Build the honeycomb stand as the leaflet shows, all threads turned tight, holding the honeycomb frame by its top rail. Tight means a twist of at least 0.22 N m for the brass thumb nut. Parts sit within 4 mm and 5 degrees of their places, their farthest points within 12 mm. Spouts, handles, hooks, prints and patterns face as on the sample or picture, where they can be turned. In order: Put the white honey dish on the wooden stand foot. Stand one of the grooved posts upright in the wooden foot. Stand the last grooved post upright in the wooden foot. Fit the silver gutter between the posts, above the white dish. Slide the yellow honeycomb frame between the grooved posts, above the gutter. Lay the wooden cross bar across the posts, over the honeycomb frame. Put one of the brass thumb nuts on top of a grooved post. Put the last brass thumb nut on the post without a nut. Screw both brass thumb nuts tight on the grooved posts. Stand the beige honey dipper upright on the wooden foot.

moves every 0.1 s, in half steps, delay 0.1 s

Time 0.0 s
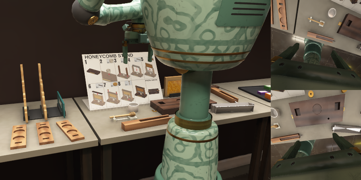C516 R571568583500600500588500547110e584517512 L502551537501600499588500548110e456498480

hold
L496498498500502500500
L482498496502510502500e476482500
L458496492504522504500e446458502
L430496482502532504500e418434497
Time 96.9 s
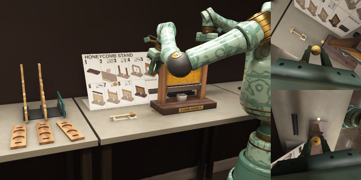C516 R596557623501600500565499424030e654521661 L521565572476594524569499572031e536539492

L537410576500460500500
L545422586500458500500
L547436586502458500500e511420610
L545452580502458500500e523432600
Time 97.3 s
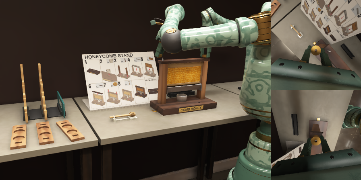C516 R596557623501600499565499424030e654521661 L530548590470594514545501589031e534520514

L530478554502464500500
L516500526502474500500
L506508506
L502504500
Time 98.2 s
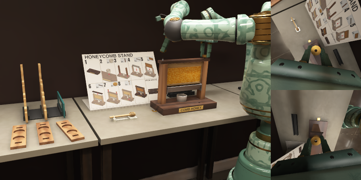C516 R596557623501600499565499424030e654521661 L534547597468594509527500596031e538515524

L502506500
L502508498
L500510498
L500510498
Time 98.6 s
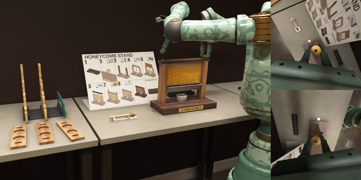C516 R596557623501600499565499424030e654521661 L534549597468594509526500597031e538516524

L502508500
L502508500
L502510500
L500510498
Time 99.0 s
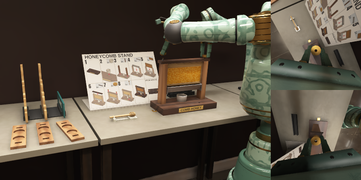C516 R596557623501600499565499424030e654521661 L534551597468594509526500597031e538518524

L500508498
L502508500
L502510500
L502510500
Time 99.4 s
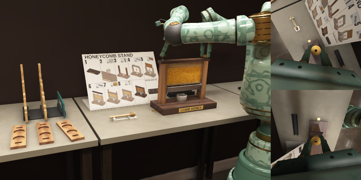C516 R596557623501600499565499424030e654521661 L534554597468594509526500597031e538519523

L502508498
L502508498
L500510498
L500510500
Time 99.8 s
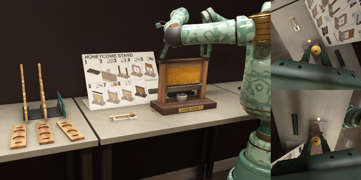C516 R596557623501600499565499424030e654521661 L534556597468594509526500596031e538521523

L500506500
L502504500
Le502512500
L500498500
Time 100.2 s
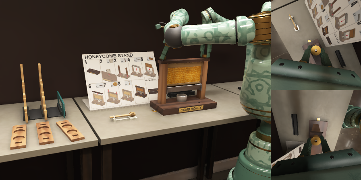C516 R596557623501600500565499424030e654521661 L534557597468594509526500596031e538521523

L500498500e498492498
Le498492498
hold
hold
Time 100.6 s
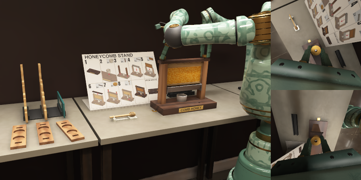C516 R596557623501600499565499424030e654521661 L534557597468594509526500596031e538521523

hold
R500500500500544500500
R500500500500590500500
R502500500500608500500
R502500500500608500500
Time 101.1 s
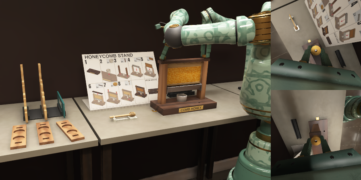C516 R595557623501600499538499407030e654518661 L534557597468594509526500597031e538521523

R502500500500608500500
R502500500500608500500
R502500500500608500500
R502500500500604500500
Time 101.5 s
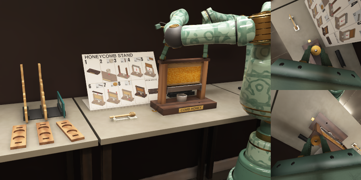C516 R596557623500600499460499408030e656510662 L534557597468594509526500597031e538521523

R502500500500578498500
R500500500500552498500
R500500500500538500500e500498500
R502500500502536500500
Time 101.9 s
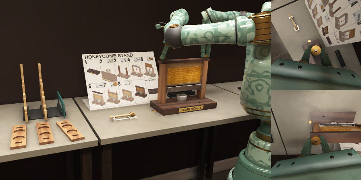C516 R595557623500600499414500449030e656505662 L534557597468594509526500597031e538521523

R502500500500536500500
R502500500500540500500
R502500500500564498500
R502500500500590498500
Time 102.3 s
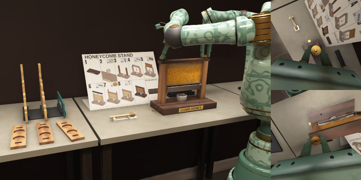C516 R596557623500600499403500478030e657502662 L534557597468594509526500597031e538521523

R502500500500606498500
R502500500500608498500
R502500500500608498500
R502500500500604498500
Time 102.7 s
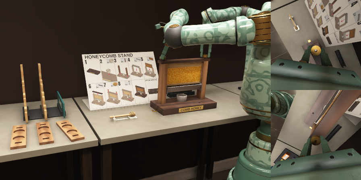C516 R595557623500600499414500551030e657495661 L534557597468594509526500597031e538521523

R502500500500578498500
R502500500500552498500
R502500500500538498500
R502500498500536498500
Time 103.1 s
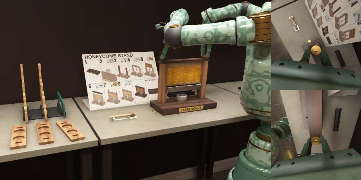C516 R595557623500600499452500588030e657491660 L534557597468594509526500597031e538521523

R502500498500536498500
R502500500500536498500
R502500500500536498500
R502500500500536498500
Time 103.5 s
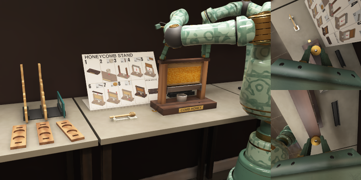C516 R595557623500600500477500597030e657488659 L534557597468594509526500597031e538521523

R502500500500536498500
R502500500500536498500
R502500500500534500500
R502500498500540500500
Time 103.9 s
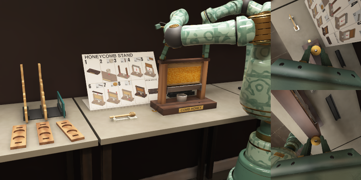C516 R595557623500600500504500600030e657486658 L534557597468594509526500597031e538521523

R502500498500564498500
R500500498500592498500
R500500500500606500500
R502500500500608500500
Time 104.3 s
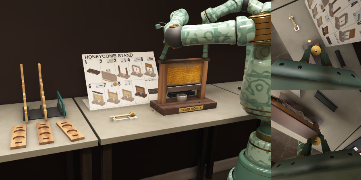C516 R595557623500600500554500584030e656480656 L534557597468594509526500597031e538521523

R502500500500608500500
R502500500500608500500
R500500500500608500500
R500500500500608500500
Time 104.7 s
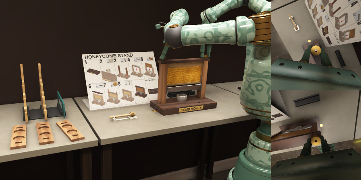C516 R595557623500600499598500519030e655472651 L534557597468594509526500597031e538521523

R500500500500608500500
R502500500500602500514
R502500500500566500500
hold
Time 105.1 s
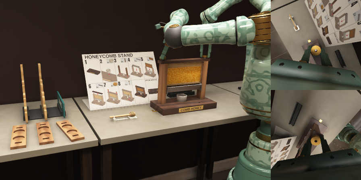C516 R595557623500600499585500447044e653465645 L534557597468594509526500597031e538521523

R500498500500504500500
hold
hold
hold
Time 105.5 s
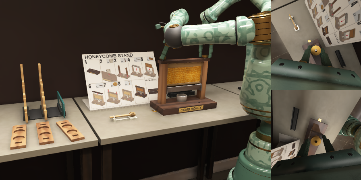C516 R595557623500600499582499443044e653464645 L534557597468594509526500597031e538521523

hold
L502500500500500500513
hold
hold
hold
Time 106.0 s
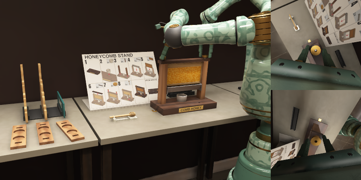C516 R595557623500600499582499443044e653464645 L534557597468594508526500597044e538521523

R500500498500476500500 L500498498500498498500
R500500498500432500500 L500498498500492496500
R502500500500402500500 L500500498498488496500
R502500502500392500500 L502500500498486494500
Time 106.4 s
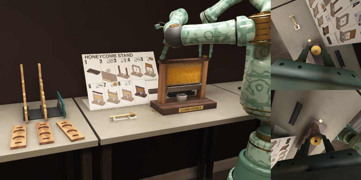C516 R595557623500600499598500482044e654469649 L534557597470595506521500598044e538520524

R502498500500390500500 L502500500500486494500
R500498498500390500500 L500500498500486494500
R500500498500390502500 L500500496500486494500
R500500500500390502500 L502500498500486494500
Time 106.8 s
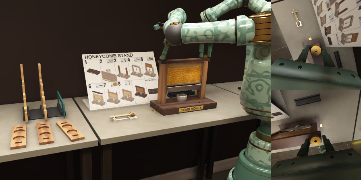C516 R595557623500600499586500551044e655476653 L534557597473596503512500599044e538519525

R502500500500390500500 L502500498498486494500
R502500498500390500500 L500498498498486494500
R500500498500390500500 L500498498500486494500
R500500500500390500500 L502500500502486494500
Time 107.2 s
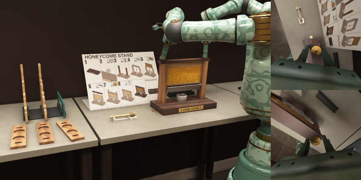C516 R595557623500600499512501599044e656486658 L534557597478598500500500600044e539516526

R500500500500390500500 L502500500500486494500
R502500500500390500500 L502500500500486494500
R502500498500390500500 L502500498500486494500
R500500498500390500500 L502500498502486494500
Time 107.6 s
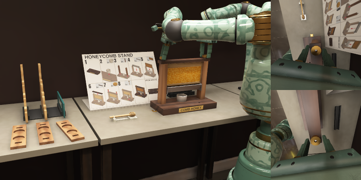C516 R596557623500600499436501577044e657494661 L534557597483598498490501599044e539515526

R500498498500390500500 L500498498502486494500
R500498500500392500500 L500500500502486494500
R502500500500392502500 L502500500500486494500
R502500500500390502500 L502500500500488494500
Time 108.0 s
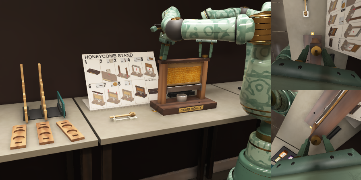C516 R595557623500600499400500507044e656501662 L534557597487599497479500598044e539514527

R502500500500390500500 L502498500502488494500
R500500498500390500500 L500500498502486494500
R500500498500390500500 L500500498502486494500
R500500498502390500500 L502500500502486494500e500504498
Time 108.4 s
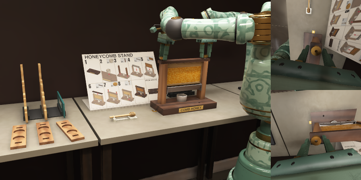C516 R596557623501600499427500432044e656508662 L534558597492600497470501595044e539514527

R502500500500390502500 L502498500502486494500
R502500498500390500500 L502500500502486494500
R500500500500390500500 L500498500502486494500
R500500498500390500500 L500500500504486494500
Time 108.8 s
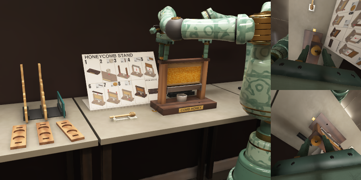C516 R596558623501600500499500400044e655515662 L535557597497600498460501592044e539514526

R500500498500390500500 L500500500504486496500
R500500498500390500500 L502500500502486496500
R502500500500414500481 L502498500502490496481
R502500500500458500500 L502498500502494498500
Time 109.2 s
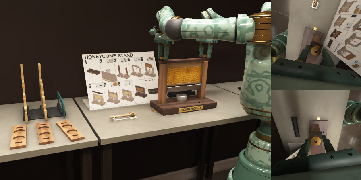C516 R596558623501600500568499426032e654521661 L535558597500600500452501587031e538514526

R502498500500488500500
hold
hold
R500498500500502500490 L500498500500500500490
hold
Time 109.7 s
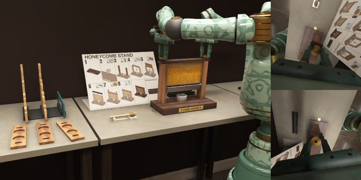C516 R596558623501600500572499430031e654522661 L535558597501600500450501587031e538514526

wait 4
L500498498
hold
hold
R502498498500544500500 L500498498500518500500
R502498498500590500500e504478504 L500498498500534500500
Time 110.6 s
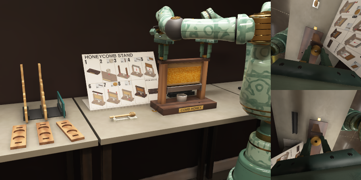C516 R596558623501600499562499422031e654521661 L535558597501600500455501589031e538514525

R502498500500608500500 L500498500500542500500
R502498500500610500500 L500498500500542500500e504516504
R502498500500610500500 L502498500500542500500
R502498500502610500500 L502498500500542500500
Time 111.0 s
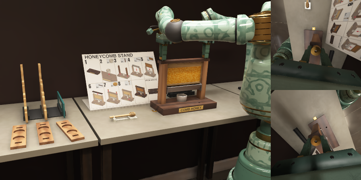C516 R596558623500600499487499401031e655514662 L534558597501600500484500599031e539517526

R500498500502610500500 L502498500500542500500
R500498500500610500500 L502498498500542500500
R502498500500610500500 L500498498500542500500
R502498500502610500500 L500498500500542500500
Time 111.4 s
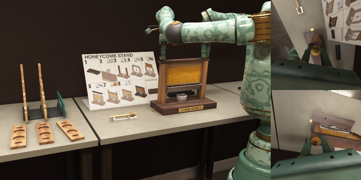C516 R596558623500600499419500442031e656506662 L535558597501600500515500599031e539519526

R502498500500610498500 L500498500500542500500e504516506
R500498500500610498500 L502498500500542500500
R502500498500610498500 L502498500500542500500
R502500498500610498500 L502498500500542500500
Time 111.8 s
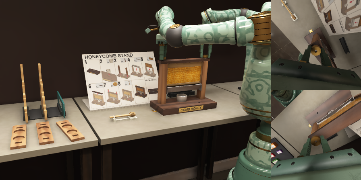C516 R595558623500600499402500519031e657499662 L535558597501600500545500589031e540522527

R502500500500610498500 L500498498500542500500
R502500500500610498500 L500498500500542500500
R502500500500610498500 L500498500500540500500
R502500498500610498500 L502498500500540500500
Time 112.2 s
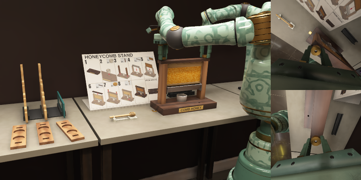C516 R595558623500600499447500585031e657492660 L534558597501600500570499571031e540523528

R502498498500610498500 L502498498500542500500
R502498498500610500500 L502498498500542500500
R502498500500610500500 L500498500500542500500e500498500
R502498500500610500500 L500498500500542500500
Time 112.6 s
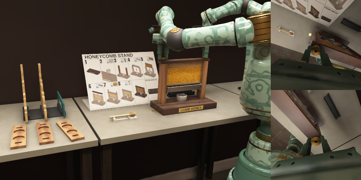C516 R595558623500600500525500597031e656484658 L535558597501600500589499546031e541524528

R502500500500610500500 L500498500500542500500e500498498
R502500498500610500500 L502498498500542500500
R502500498500608500500 L502498498500542500500e498494498
R500500500500608500500 L500498500500542500500
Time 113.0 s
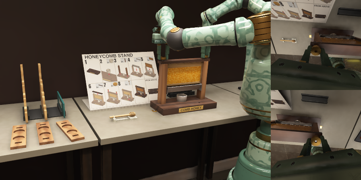C516 R595558623500600500582500557031e656478655 L535558597501600500598499520031e541524528

R500500500500610500500 L500498500500542500500
R502500500500610500500 L502498500500542500500e500498500
R502500498500610500500 L502498500500542500500
R500500498500602500512 L500498500500538500513
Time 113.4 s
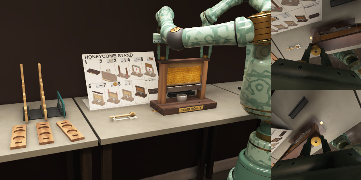C516 R595558623500600499595500470031e654468648 L535558597501600500599499485031e541524528

R500500500500566500500 L500498500500524500500
R500498500500526500500 L502498500500510500500
R502498500
hold
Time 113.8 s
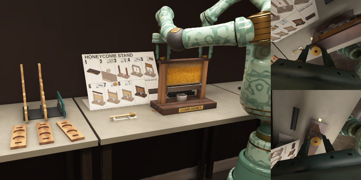C516 R595558623500600499582500443043e653465645 L535558597501600500596499473044e541525528

L500500498
hold
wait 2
R500498500500454500500 L500498500500482500500
R500498498500410500500 L500498500500464500500
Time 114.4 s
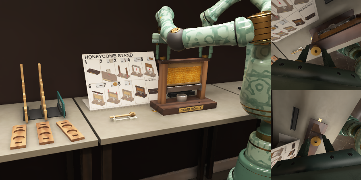C516 R595558623500600499583500444043e653465645 L535558597501600500596499474044e541525528

R502500500500392500500 L502500500500456500500
R502500500500390500500 L502500500500456500500
R500500498500390500500 L500498498500456500500
R500500498500390500500 L500498498500456500500
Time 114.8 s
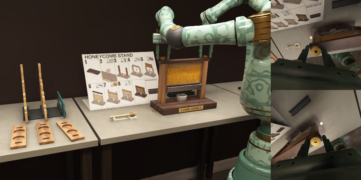C516 R595558623500600499597500523043e655475653 L535558597501600500600499507044e540521527

R502500500500390500500 L502498500500458500500
R502500500500390500500 L502498500500458500500
R500500500500390500500 L500498498500456500500
R500498498500390500500 L500500498500456500500
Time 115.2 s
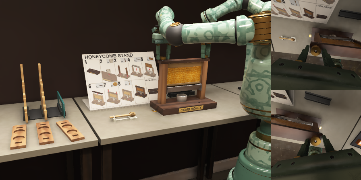C516 R595558623500600500550500587043e656483657 L535558597501600500592499538044e539518526

R500498498500392500500 L500500498500458500500
R502500500500390500500 L500498500500458500500
R502500500500390500500 L502498500500456500500
R500500500500390500500 L502498500500456500500
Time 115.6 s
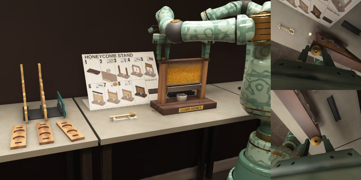C516 R596558623500600500472501596043e656491660 L534558597501600500575500566044e539515526

R500500498500390500500 L502498500502458500500
R500500498500390500500 L500500498502458500500e498498500
R500498500500392500500 L500500498500456500500
R500498500500390500500 L500498500500456500500
